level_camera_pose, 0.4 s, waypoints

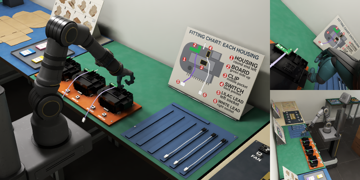R -49 958 1496, 1 100 0, 83 -1 56, 11, tips 14 23 90, 15 56 92, 5 36 62. Base. Camera 1079, -1 55 84, 100 1 0
R488740624501600500583499556011t500500500i500500500m500500500 B500500500

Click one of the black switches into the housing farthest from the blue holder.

R519738606504600499599496512012t500499500i500501500
